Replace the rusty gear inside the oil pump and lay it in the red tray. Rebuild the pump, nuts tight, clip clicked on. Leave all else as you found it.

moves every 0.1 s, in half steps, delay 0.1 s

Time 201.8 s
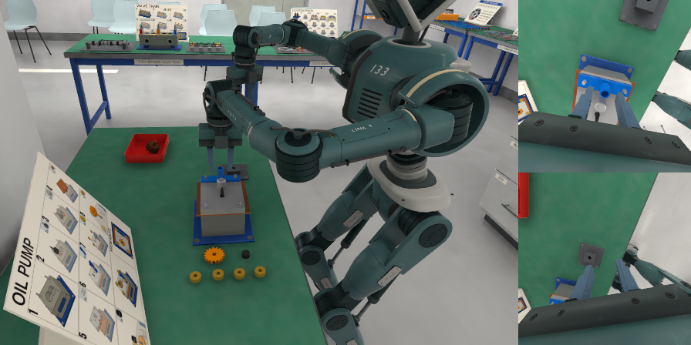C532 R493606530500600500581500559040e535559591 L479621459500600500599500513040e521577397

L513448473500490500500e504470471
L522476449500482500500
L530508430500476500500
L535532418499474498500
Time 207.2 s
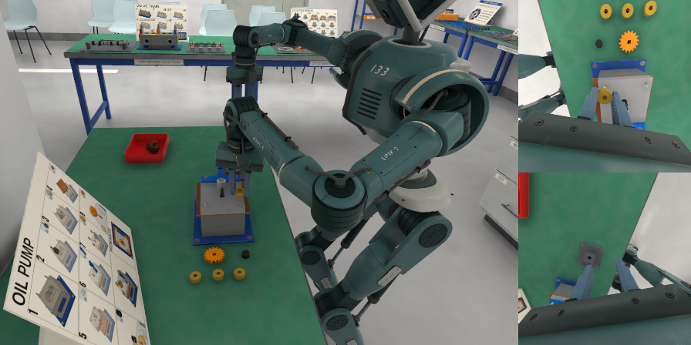C532 R493606530500600500581500559040e535558591 L493630431500600499401500513024e535587371

L500516500
hold
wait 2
L500502500
L500504500
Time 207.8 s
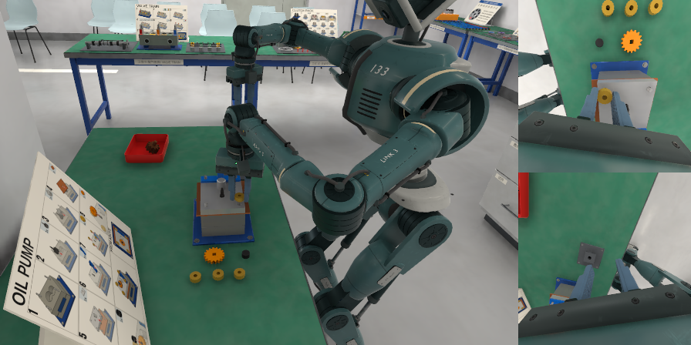C532 R493606530500600500581500559040e535558591 L493631431500600500401500514024e536588370

L500512500
L500518500
hold
L500504500
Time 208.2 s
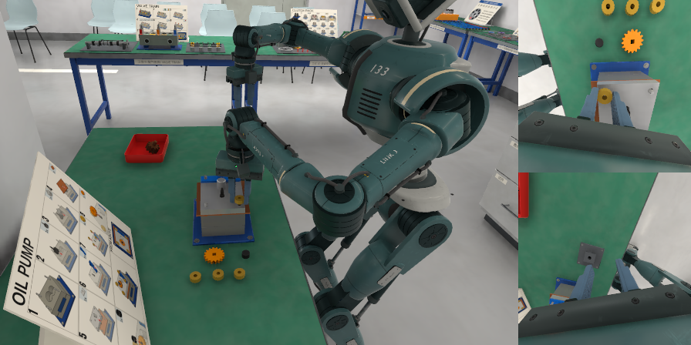C532 R493606530500600500581500559040e535558591 L493634431500600500401500514024e536589371

hold
R500500500
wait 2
L500504500500506500500
L500504500500546500500
L500504500500588500500
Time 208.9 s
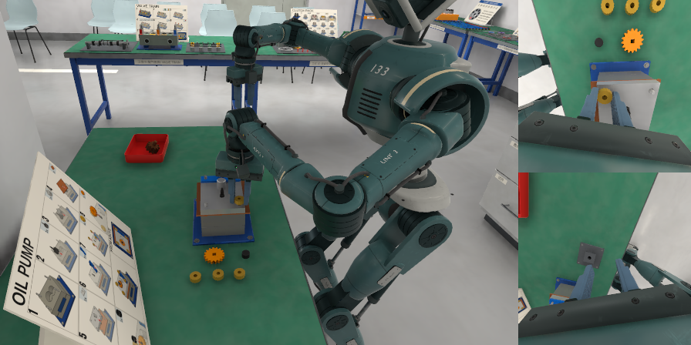C532 R493606530500600500581500559040e535558591 L493634431500600500402500519024e536589370

L500504500498608501500e498482494
L500504500498612501500
L500504500500612500500
L500504500499612498500
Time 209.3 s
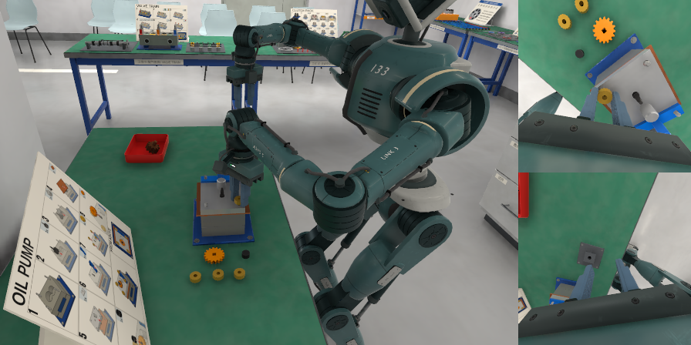C532 R493606530500600500581500559040e535558591 L493634431500600500445500583024e536586369

L500504500498612501500
L500504500500612500500e497484497
L500504500497614500500
L500504500497612500500
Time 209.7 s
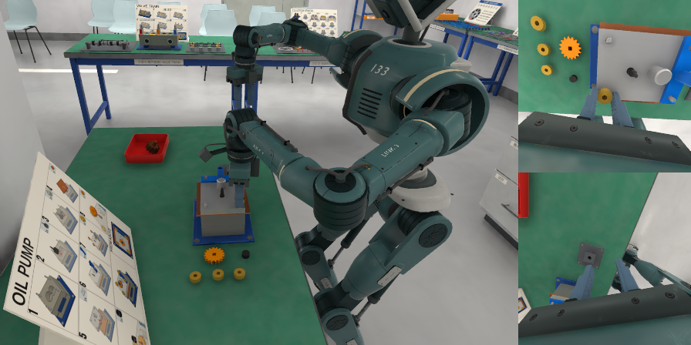C532 R493606530500600500581500559040e535558591 L493634431500600500524500597024e535583369

L500504500500612500500
L500504500500614500500
L500504500498614501500e497484497
L500504500498614501500
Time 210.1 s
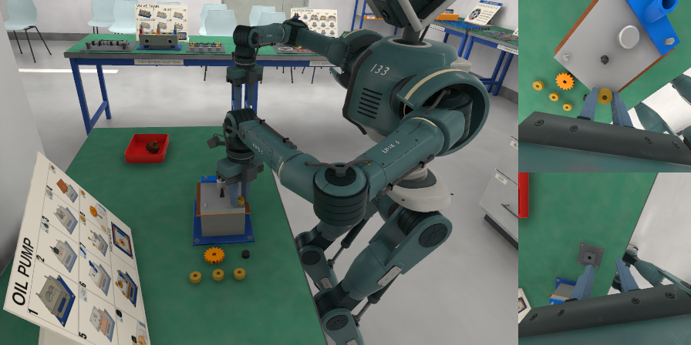C532 R493606530500600500581500559040e535558591 L493634431500600500588500547024e535580368

L500504500498612501500
L500504500498612501500
L500504500498612501500
L500504500498612501500
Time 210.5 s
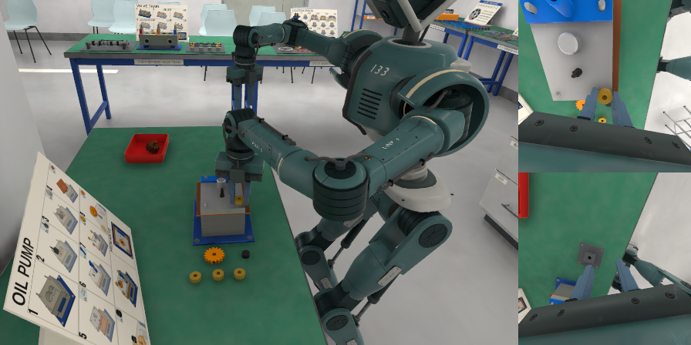C532 R493606530500600500581500559040e535558591 L493634431500600500594500467024e534578368

L500504500498614501500e497486500
L500504500498612501500
L500504500500612500500
L501504502500614500500
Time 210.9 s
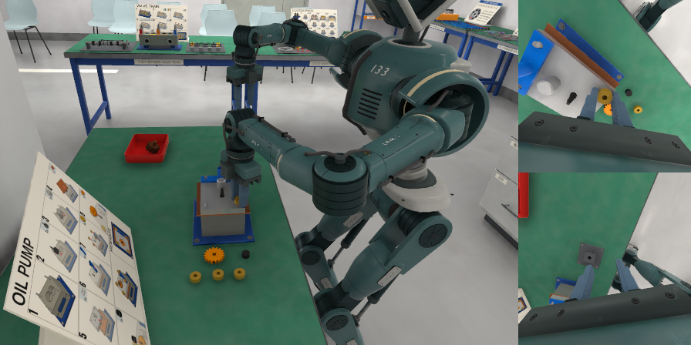C532 R493606530500600500581500559040e535558591 L493634431500600500539500408024e534576368

L501504502498612501500
L500504500500604500500e497490503
L500504500500568500500
hold
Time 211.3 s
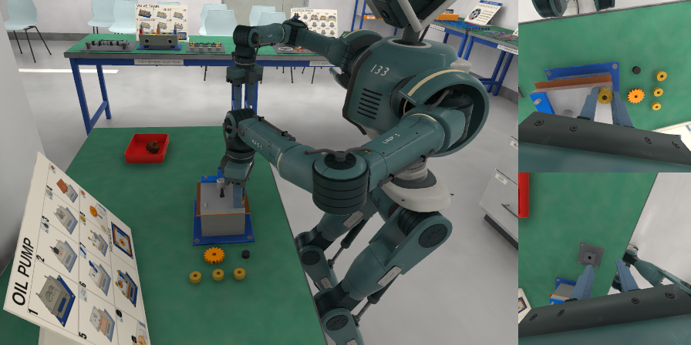C532 R493606530500600500581500559040e535558591 L493634431500600500461500408024e534574368

L500504500500506500500
hold
hold
L500504500500500500510
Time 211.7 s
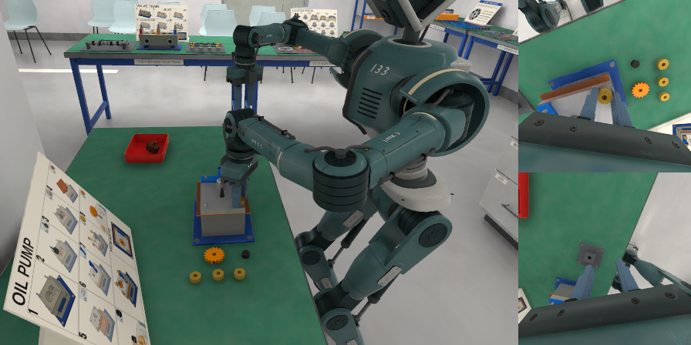C532 R493606530500600500581500559040e535558591 L493634431500600500459500409024e534574368

hold
hold
hold
L501500502500492500500
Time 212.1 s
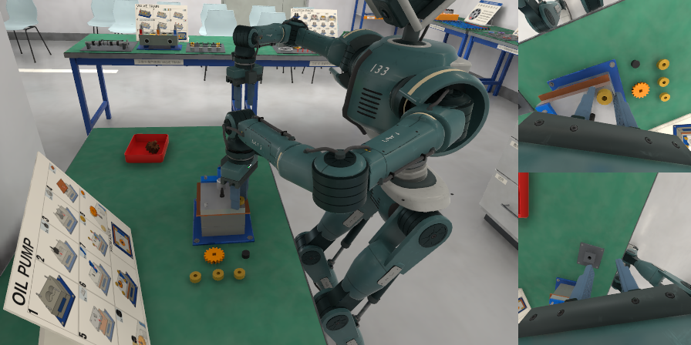C532 R493606530500600500581500559040e535558591 L493634431500600500459500409034e534575368

L500500500500454500500
L500500500500412500500
L500498500500392500500
L500498500500390500500e500502500
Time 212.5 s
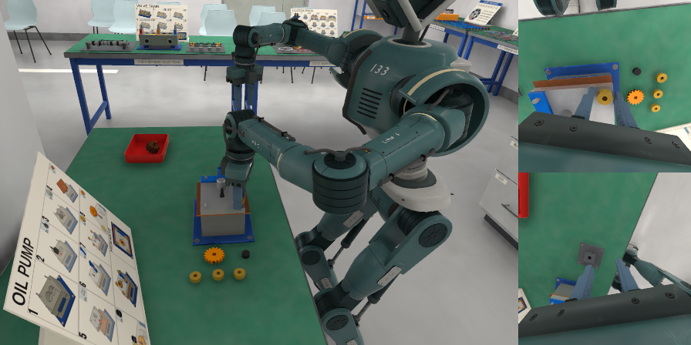C532 R493606530500600500581500559040e535558591 L493634431500600500502500400034e534576368

L500500500502390499500
L500500500502388499500
L500500500500388500500
L500500500500388500500
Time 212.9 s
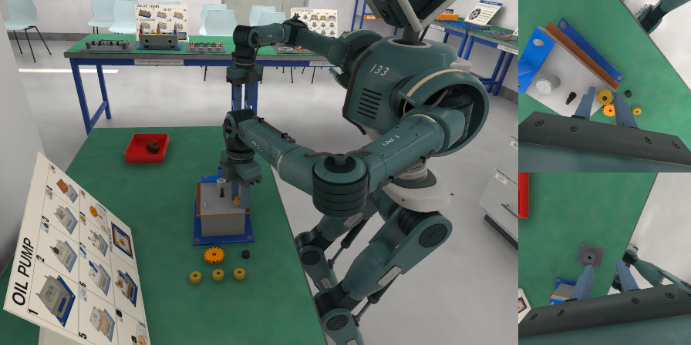C532 R493606530500600500581500559040e535558591 L493634431500600500575500434034e534578368

L500500500500390500500e500508503
L500500500502390499500
L500500500502388499500
L500500500500390500500e500506503
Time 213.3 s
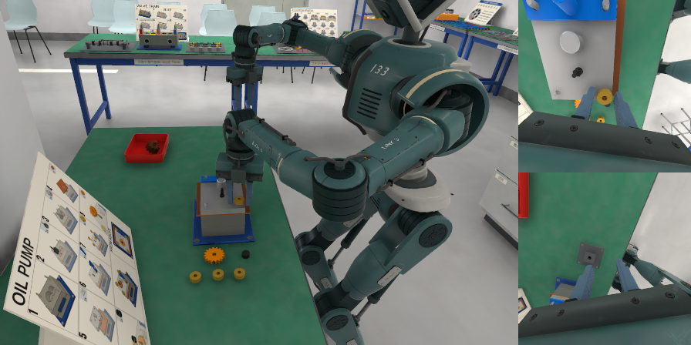C532 R493606530500600500581500559040e535558591 L493634431500600500599500511034e535580368

L500500500500390500500
L500500500500390500500
L500500500502388499500
L500500500500388500500
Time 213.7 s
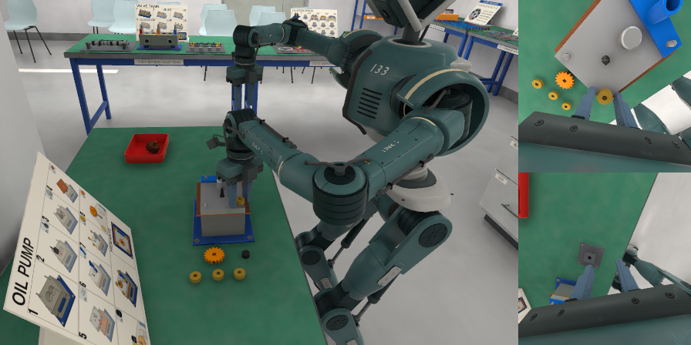C532 R493606530500600500581500559040e535558591 L493634431500600500550500587034e535582369

L500500500500388500500e501508502
L501500502500390500500
L500500500503388500500
L500500500503390500500
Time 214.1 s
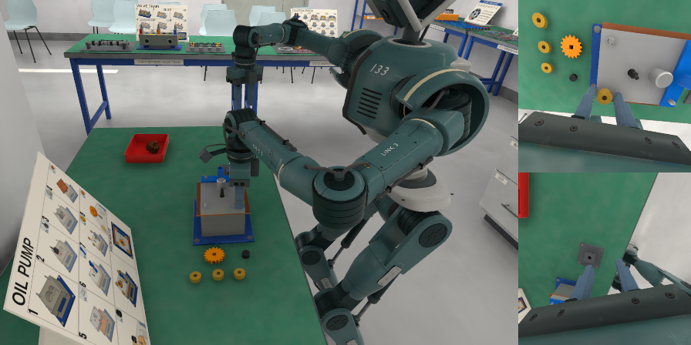C532 R493606530500600500581500559040e535558591 L493634432500600500479501598034e535585369

L500500500500390500500e501510502
L500500500500390500500
L500500500500390500500
L500500500502396499500
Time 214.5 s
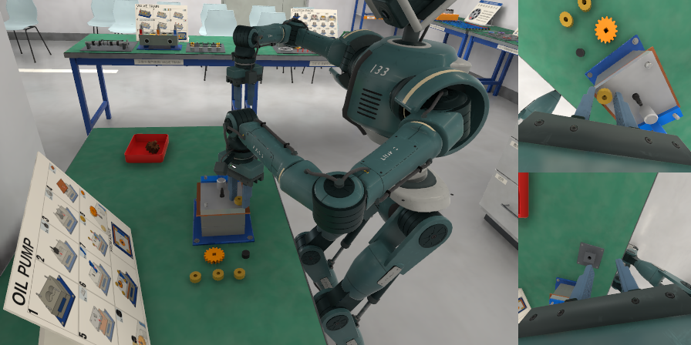C532 R493606530500600500581500559040e535558591 L493634431500600500409500541034e536588370

L500500500500436500500
L500500500500478500500
hold
L500500500500500500500
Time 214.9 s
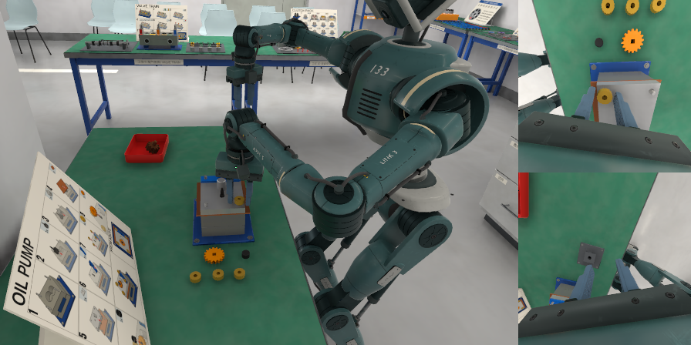C532 R493606530500600500581500559040e535558591 L493634431500600500401500513034e536590371

hold
L500500500500500500466
hold
hold
hold
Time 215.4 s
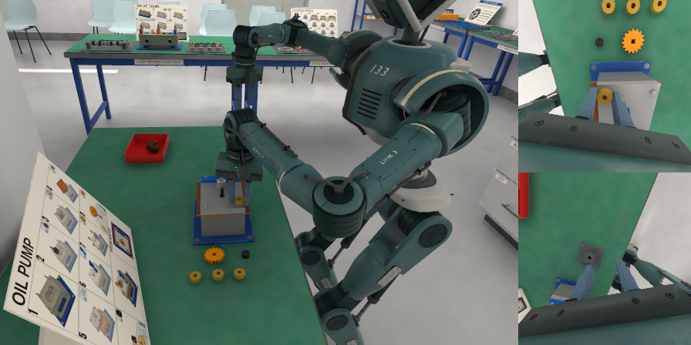C532 R493606530500600500581500559040e535558591 L493634431500600500401500513025e536590371

L500500500500508500500
L500500500500546500500e499488496
L500500500500588500500
L500500500500606500500
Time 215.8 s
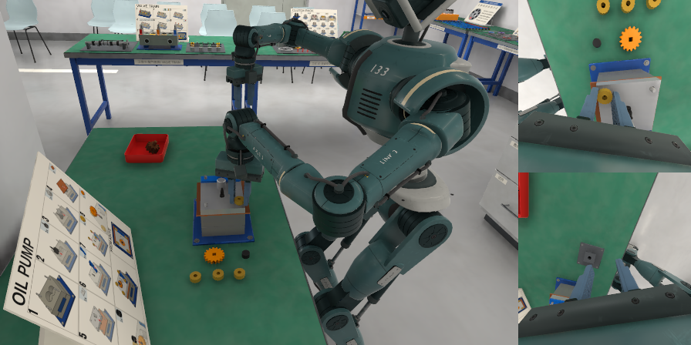C532 R493606530500600500581500559040e535558591 L493634431500600500411500545025e536588370

L500500500498610501500
L500500500498610501500e496480495
L500500500500612500500
L500500500500612500500
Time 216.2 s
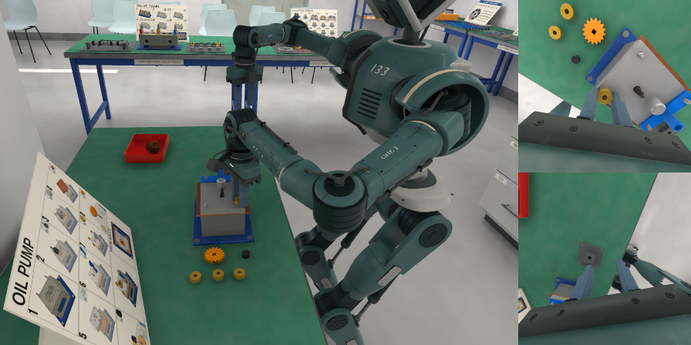C532 R493606530500600500581500559040e535558591 L493634431500600500463500593025e535584369

L500500500498612501500
L500500500498612501500
L500500500498612501500
L500500500498610501500e497482497
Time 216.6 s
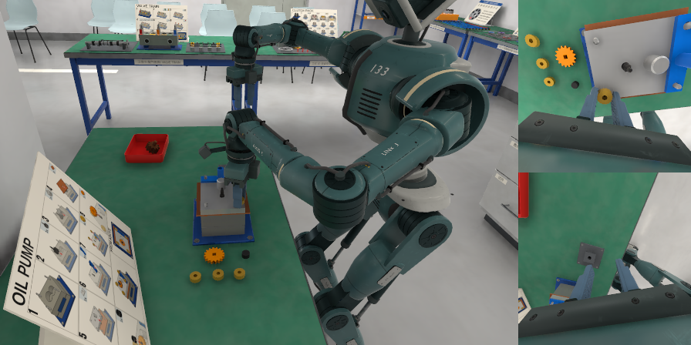C532 R493606530500600500581500559040e535558591 L493634431500600500544500590025e535582369

L500500500498612501500
L500500500498610501500
L500500500498612501500
L500500500498612501500
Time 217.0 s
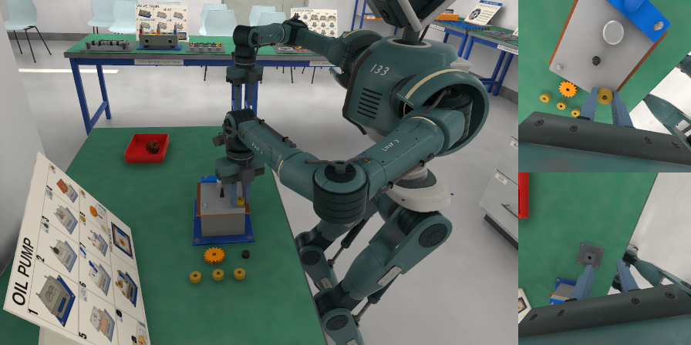C532 R493606530500600500581500559040e535558591 L493634431501600500596499528025e535580368

L500500500498612501500
L500500500498610501500e497486500
L501500502500610503500
L501500502500610503500
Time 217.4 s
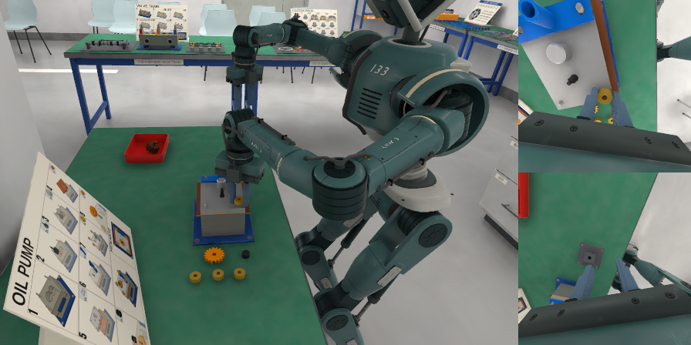C532 R493606530500600500581500559040e535558591 L493634431501600500585499447025e534577368

L501500502500610503500
L501500502500612500500
L501500502500612500500e497486500
L501500502500612500500
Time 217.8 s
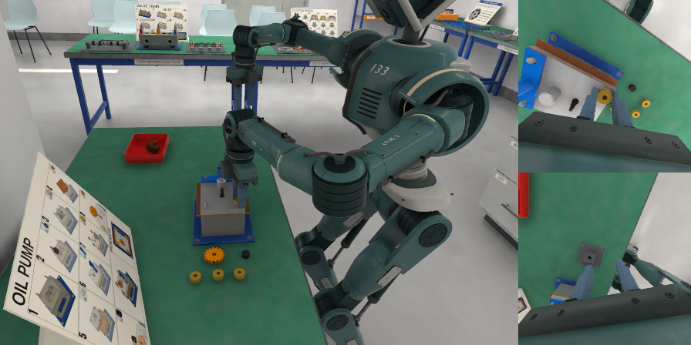C532 R493606530500600500581500559040e535558591 L493634431500600500518500402025e534576368

L501500502500604500500
L500500500500566500500
L500500500500524500500
hold
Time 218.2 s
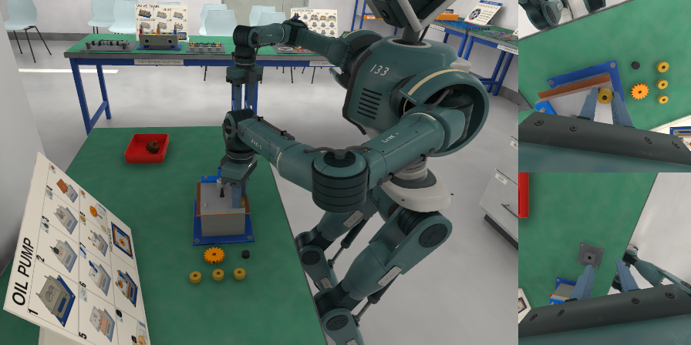C532 R493606530500600500581500559040e535558591 L493634431500600500459500409025e534575368

hold
L500500500500500500510
L500500500500500500509
hold
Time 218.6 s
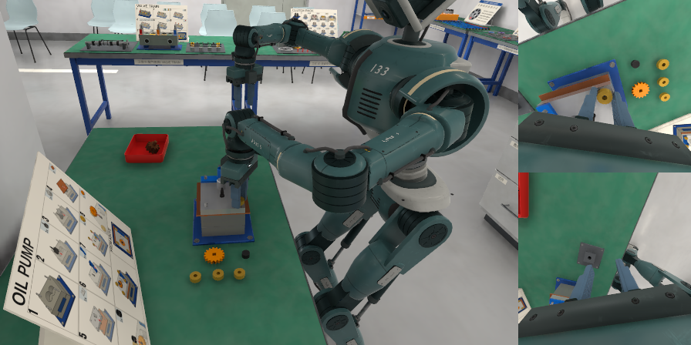C532 R493606530500600500581500559040e535558591 L493634431500600500459500409034e534575368

hold
L500500500500474500500
L500500500500430500500
L500500500500400500500
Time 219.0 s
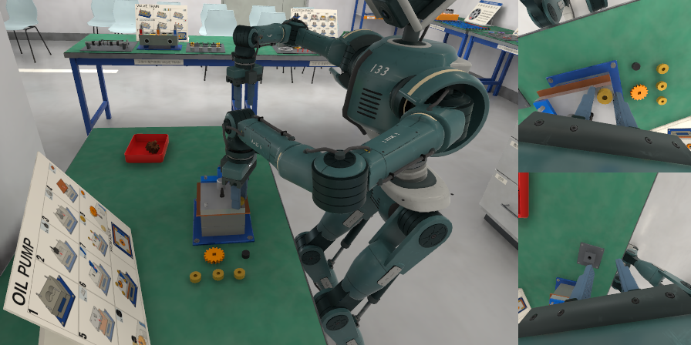C532 R493606530500600500581500559040e535558591 L493634431500600500482500402034e534575368

L500500500500390500500e500502500
L501500502500390500500
L500500500500390500500
L500500500500390500500
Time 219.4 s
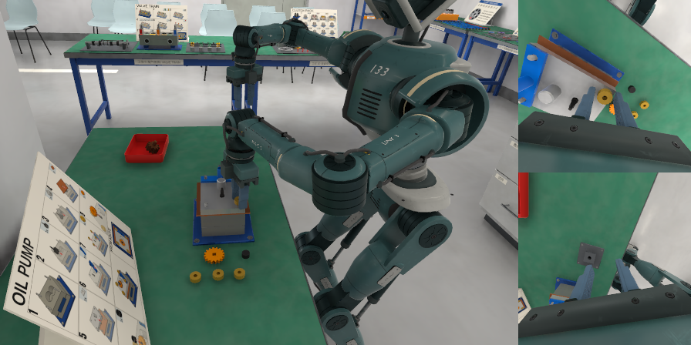C532 R493606530500600500581500559040e535558591 L493634431500600500559500420034e534577368

L500500500500388500500
L500500500500388500500e503504497
L500500500503388500500
L500500500502390499500
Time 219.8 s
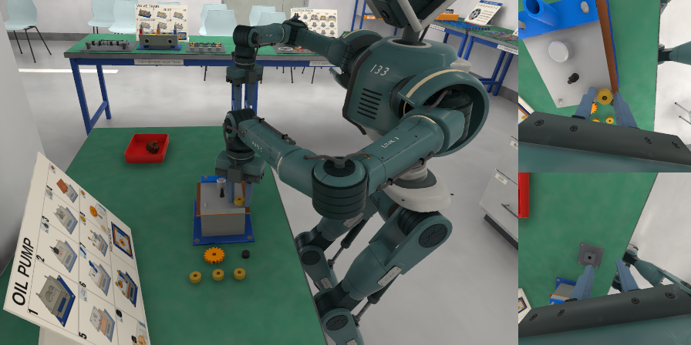C532 R493606530500600500581500559040e535558591 L493634431500600500600500491034e534579368

L500502500500390500500
L500500500500388500500
L500500500502388499500e501508502
L500500500502388499500
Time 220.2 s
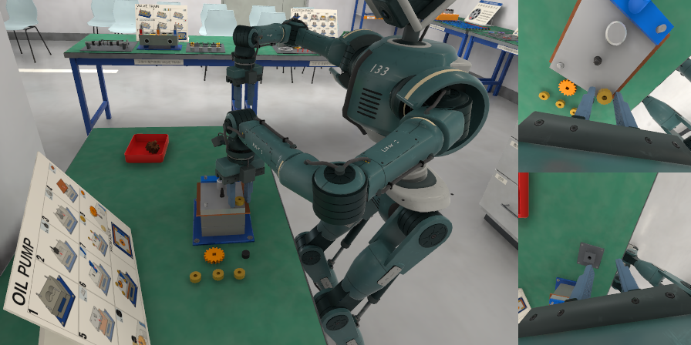C532 R493606530500600500581500559040e535558591 L493634431500600500566500575034e535581369

L500500500500390500500
L500500500500390500500
L500500500500388500500e501510502
L500500500500388500500
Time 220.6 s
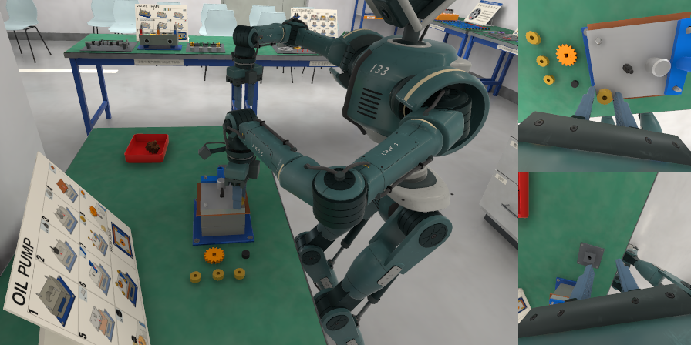C532 R493606530500600500581500559040e535558591 L493634431500600499490501599034e535584369

L500500500500388500500
L500500500503388500500
L500500500501390502500e503508500
L500500500500390500500
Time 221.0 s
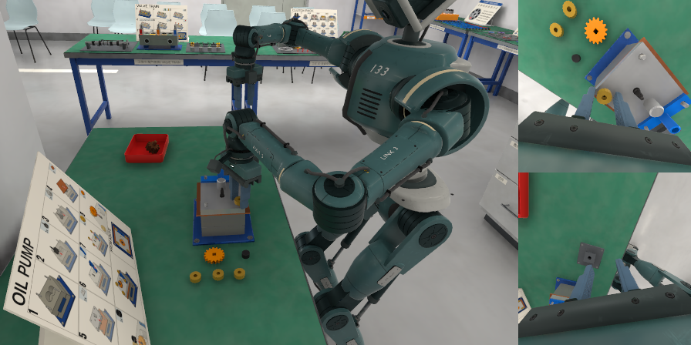C532 R493606530500600500581500559040e535558591 L493634431500600500426500567034e536587370

L500500500502390499500
L500502500502412499500
L500500500500458500500
hold
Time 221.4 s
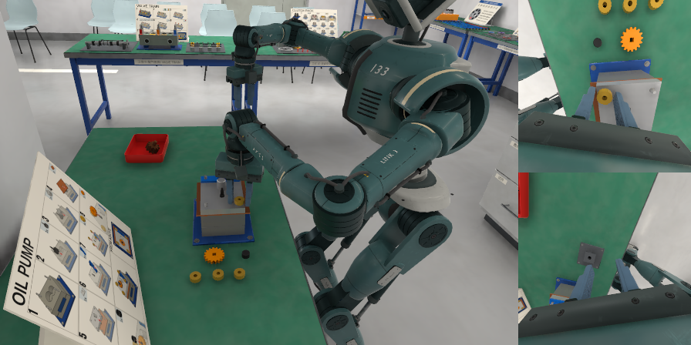C532 R493606530500600500581500559040e535558591 L493634431500600500401500513034e536589371

hold
hold
L500500500500502500466
hold
L500500500500500500500
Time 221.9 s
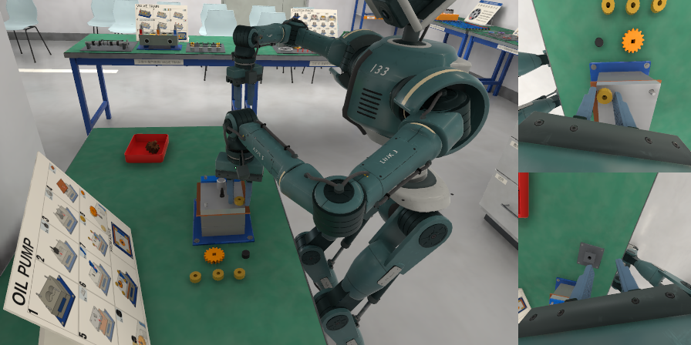C532 R493606530500600500581500559040e535558591 L493634431500600500401500514025e536589371

hold
hold
hold
L500500500500524500500
L500502500500568500500
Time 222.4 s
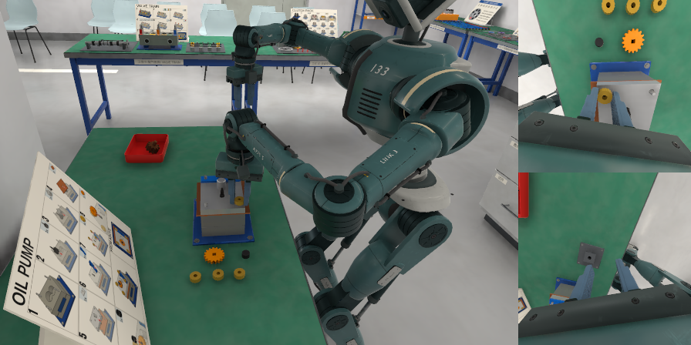C532 R493606530500600500581500559040e535558591 L493634431500600500404500527024e536589370

L500502500500600500500
L500502500498610501500e498482494
L500502500498610501500
L500502500498612501500
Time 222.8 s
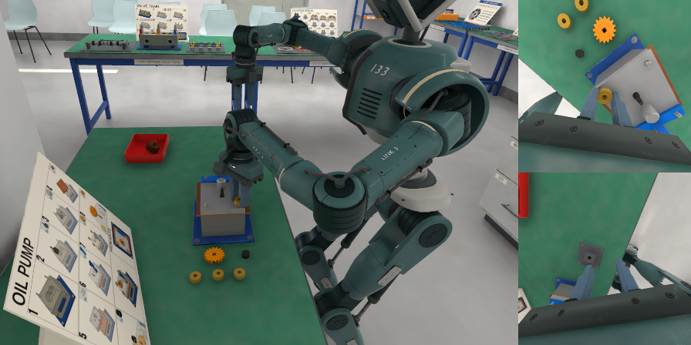C532 R493606530500600500581500559040e535558591 L493634431500600500444500583024e535586369

L500502500500612500500
L500502500498612501500e496484498
L500502500498612501500
L500502500498612501500
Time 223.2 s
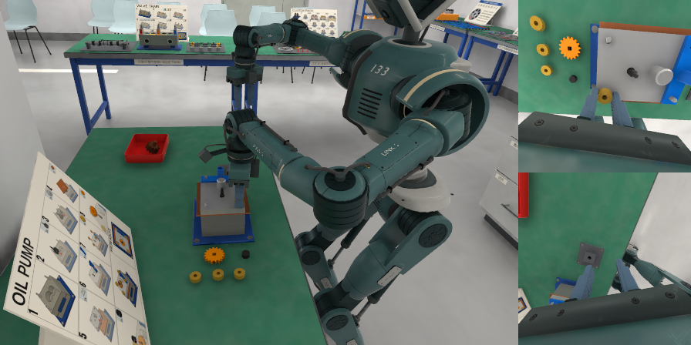C532 R493606530500600500581500559040e535558591 L493634431500600500525500597024e535583369

L500502500497610500500
L500502500497610500500
L500502500498610501500e496486501
L500502500498612501500
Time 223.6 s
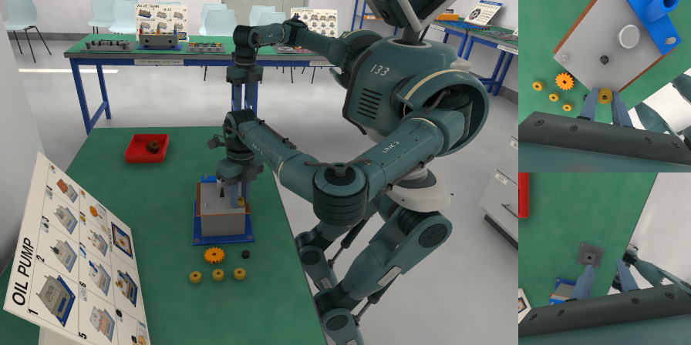C532 R493606530500600500581500559040e535558591 L493634431500600500588500547024e535581368

L500502500498612501500
L500502500498612501500
L501502502498612501500e497486500
L501502502498612501500
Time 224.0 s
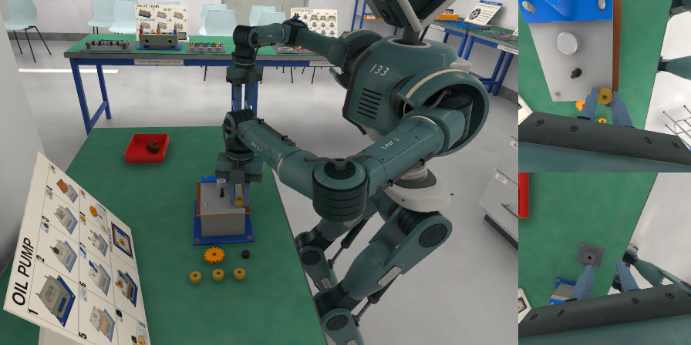C532 R493606530500600500581500559040e535558591 L493634431501600500594499466024e534578368

L501502502498610501500
L501502502500610500500
L501502502500612500500
L501502502500610500500
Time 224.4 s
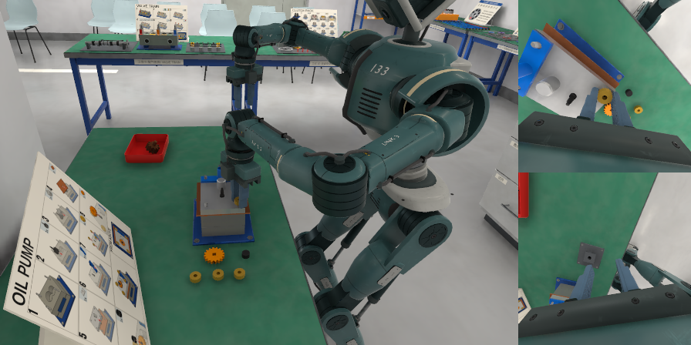C532 R493606530500600500581500559040e535558591 L493634431500600500538500407024e534577368

L501502502500610500500e499488498
L501502502500612500500
L501502502500588500500
L501502502500542500500
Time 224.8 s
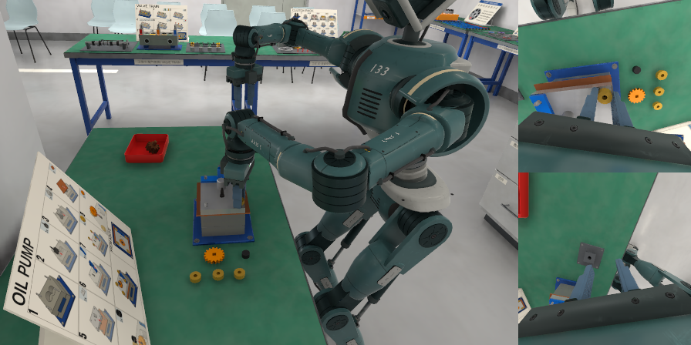C532 R493606530500600500581500559040e535558591 L493634431500600500463500407024e534575368

hold
hold
L500500500500500500510
hold
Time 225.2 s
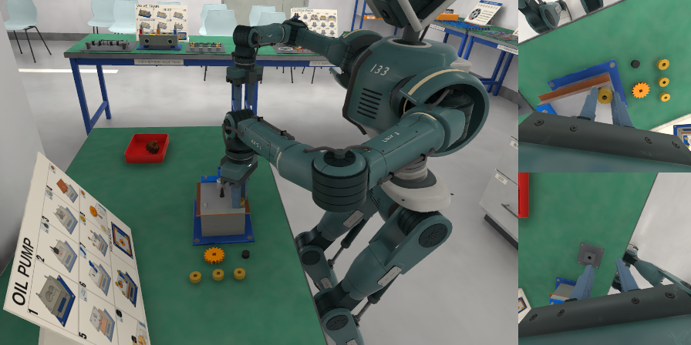C532 R493606530500600500581500559040e535558591 L493634431501600500458500409027e534575368

L500500500
hold
L500500500498490501500
L500500500500452500500
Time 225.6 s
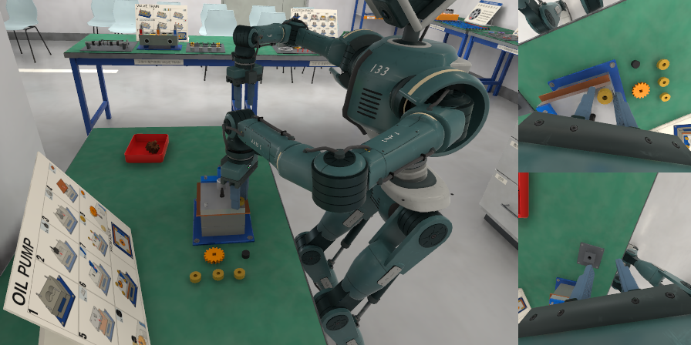C532 R493606530500600500581500559040e535558591 L493635431500600500461500408034e534575368

L500500500500412500500
L500500500500394500500e502504499
L500500500501392502500
L500500500500390500500
